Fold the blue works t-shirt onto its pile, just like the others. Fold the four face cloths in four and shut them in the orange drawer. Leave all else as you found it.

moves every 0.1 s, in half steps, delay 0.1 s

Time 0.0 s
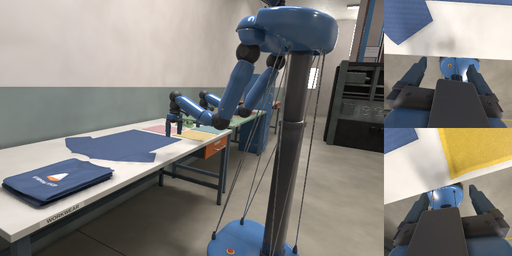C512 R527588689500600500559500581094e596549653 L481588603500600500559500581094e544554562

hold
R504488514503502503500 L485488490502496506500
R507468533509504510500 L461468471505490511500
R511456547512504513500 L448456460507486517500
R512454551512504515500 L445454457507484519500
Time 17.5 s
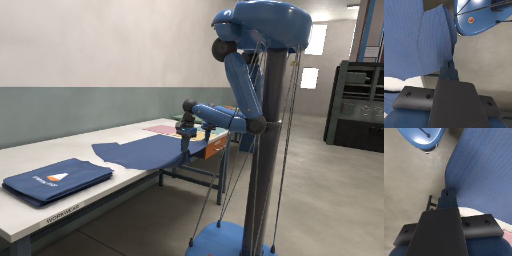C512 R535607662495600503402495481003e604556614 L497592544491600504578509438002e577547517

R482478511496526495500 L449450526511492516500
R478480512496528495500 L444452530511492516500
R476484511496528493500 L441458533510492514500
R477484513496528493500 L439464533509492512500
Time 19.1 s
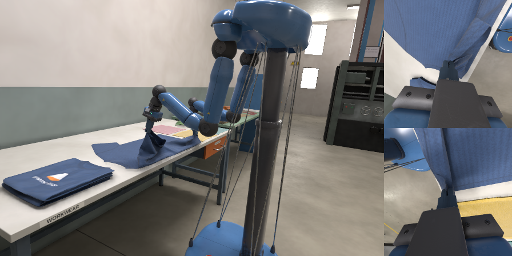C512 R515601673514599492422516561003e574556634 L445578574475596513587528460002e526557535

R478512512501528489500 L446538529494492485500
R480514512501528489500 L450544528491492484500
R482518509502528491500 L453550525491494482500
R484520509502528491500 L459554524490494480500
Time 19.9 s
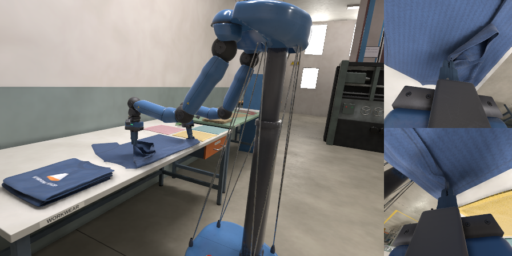C512 R507609678525596486458524587003e561552643 L425601585504600498595495468002e496546550

R495518504502520493500 L486550508488496480500
R496514501502516493500 L491540505491496484500
R498510501502512493500 L495532504492496486500
R500506500501508496500 L496522501495498489500
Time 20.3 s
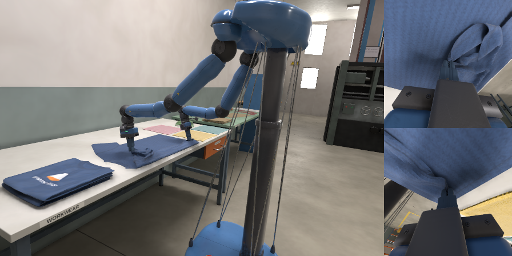C512 R506613678529594484471524593003e556550645 L421612587519598490594479472002e481533558

R500504500501506498500 L500514500496500495500
R500502500 L502508499
L502502499499500498500
R500500500
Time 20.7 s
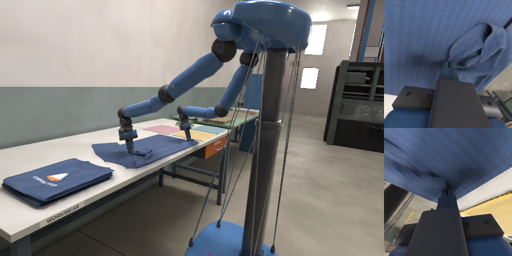C512 R506614678530594484475524594003e555550646 L421615587522597488593475473002e472523562

hold
hold
hold
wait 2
R502500499500500500511 L500500500500500500512
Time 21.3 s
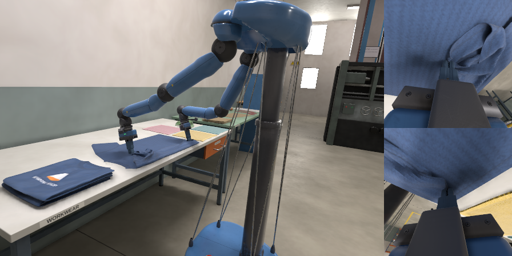C512 R506614678530594484475524594003e555550646 L421615587523597488593474473002e471521563

hold
hold
hold
R500498500
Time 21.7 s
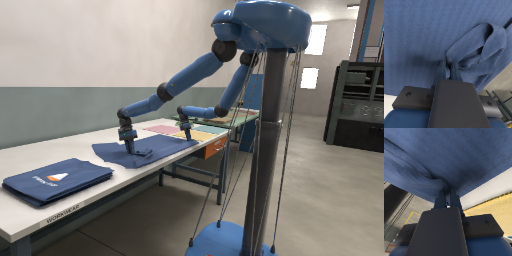C512 R506615678530594484475524594014e555550646 L421615587523597488593474473014e471520563

L502498499
R500498500500500500514 L502498499500500500514
hold
R500500500
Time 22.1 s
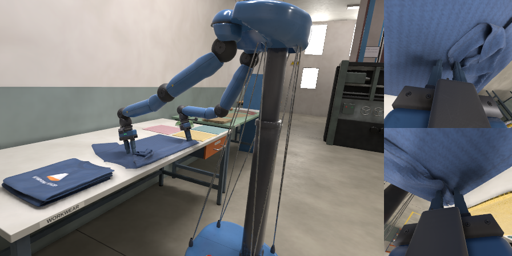C512 R506614678530594484475524594028e555550646 L421615587523596488593474473028e471521563

hold
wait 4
R501500502501500504500 L496500501501500504500
R499502504504500507500 L492502502502500506500
R498504509505500511500 L491504505505500509500
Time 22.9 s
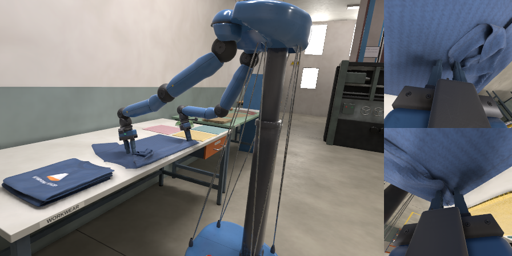C512 R506614679529594484475523594028e556550646 L420615587522597488593476473028e472522562

R496504516508500514500 L485502506508500512500
R495502518509500516500 L485502506508500512500
R495502520509500518500 L481500507506500513500
R494502524510500520500 L477502508506500513500
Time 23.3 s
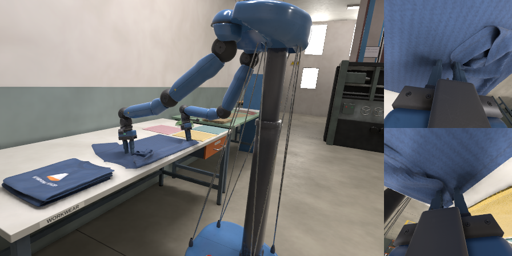C512 R505615682520597489473516595028e560552644 L418615588514599492595484472028e476528560

R493502527512500520500 L477502508508500512500
R491502529511500518500 L475500507508500512500
R491502527509500516500 L475500507506500513500
R492498525505500511500 L475496509505500511500
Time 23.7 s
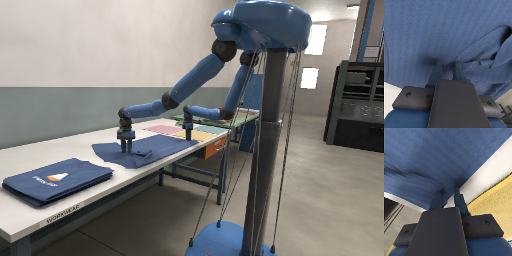C512 R503616687506600497471504596028e565553642 L413616590505600497596494472028e477530559

R492492523504500505500 L479492508505500509500
R491480519 L481482507504500507500
R492470515 L483474507504500507500
R492462510 L487466506504500507500
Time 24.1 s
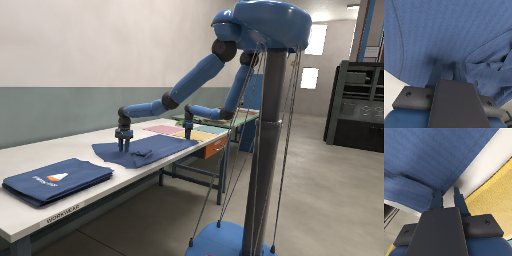C512 R501614693500600500471500596028e564553643 L408614592498600501596502472028e478530559

R491460507 L494464502504500507500
R491458505 L496458501505500509500
R493456504 L498456501505500509500
R497462503 L498462501504500507500
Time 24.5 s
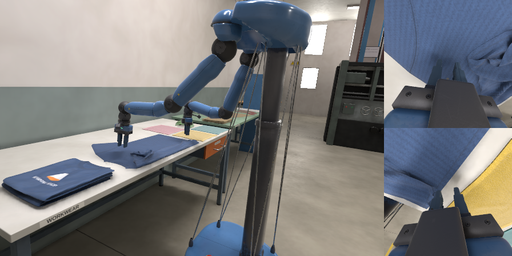C512 R499605694500600500471500596028e562552645 L406606593492600504596509472028e482535556

R499472502 L498472501503500503500
R498484501 L498486501
L500494500
hold
